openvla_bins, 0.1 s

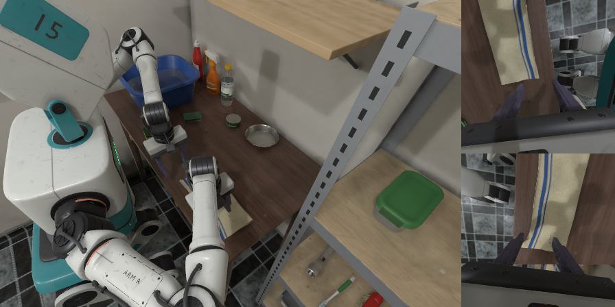R -44 197 772, 8 62 78, 81 -49 31, 71. L -199 54 878, 4 64 76, -81 46 -35, 71. Base. Camera 769, 5 -68 -73

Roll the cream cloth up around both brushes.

133 116 138 128 128 128 170 121 115 129 126 125 130 178 128 128 128
